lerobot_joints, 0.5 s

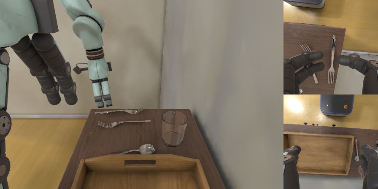R joints -20 29 6 103 -44 70 -69, 528 -65 266, 0 0 -100, 0 100 0, 152, tips 0 -92 177, 15 90 178, -15 90 178. L joints 28 34 14 116 -66 35 -58, 538 360 58, 11 0 -99, -16 99 -2, 31, tips 0 28 158, 15 -26 160, -15 -26 160. Torso joints 541. Camera 664 -271 423, 2 88 -47, 100 -1 1
{"right_j1.pos": -20.3, "right_j2.pos": 28.6, "right_j3.pos": 6.0, "right_j4.pos": 103.1, "right_j5.pos": -43.7, "right_j6.pos": 70.5, "right_j7.pos": -69.2, "right_grip.pos": 100, "right_thumb_x.pos": 0.0, "right_thumb_y.pos": -91.7, "right_thumb_z.pos": 176.7, "right_index_x.pos": 15.2, "right_index_y.pos": 90.1, "right_index_z.pos": 178.2, "right_middle_x.pos": -15.2, "right_middle_y.pos": 90.1, "right_middle_z.pos": 178.2, "left_j1.pos": 27.9, "left_j2.pos": 33.6, "left_j3.pos": 14.3, "left_j4.pos": 116.3, "left_j5.pos": -65.5, "left_j6.pos": 35.4, "left_j7.pos": -58.3, "left_grip.pos": 20, "left_thumb_x.pos": 0.0, "left_thumb_y.pos": 27.5, "left_thumb_z.pos": 158.4, "left_index_x.pos": 15.2, "left_index_y.pos": -26.1, "left_index_z.pos": 159.9, "left_middle_x.pos": -15.2, "left_middle_y.pos": -26.1, "left_middle_z.pos": 159.9, "t1.pos": 541.4}

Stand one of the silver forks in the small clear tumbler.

{"right_j1.pos": -20.3, "right_j2.pos": 28.6, "right_j3.pos": 6.0, "right_j4.pos": 103.1, "right_j5.pos": -43.7, "right_j6.pos": 70.5, "right_j7.pos": -69.2, "right_grip.pos": 100, "right_thumb_x.pos": 0.0, "right_thumb_y.pos": -91.7, "right_thumb_z.pos": 176.7, "right_index_x.pos": 15.2, "right_index_y.pos": 90.1, "right_index_z.pos": 178.2, "right_middle_x.pos": -15.2, "right_middle_y.pos": 90.1, "right_middle_z.pos": 178.2, "left_j1.pos": 28.2, "left_j2.pos": 34.3, "left_j3.pos": 14.4, "left_j4.pos": 116.6, "left_j5.pos": -67.6, "left_j6.pos": 34.3, "left_j7.pos": -63.1, "left_grip.pos": 21, "left_thumb_x.pos": 0.0, "left_thumb_y.pos": 27.7, "left_thumb_z.pos": 158.4, "left_index_x.pos": 15.2, "left_index_y.pos": -26.3, "left_index_z.pos": 159.8, "left_middle_x.pos": -15.2, "left_middle_y.pos": -26.3, "left_middle_z.pos": 159.8, "t1.pos": 541.4}
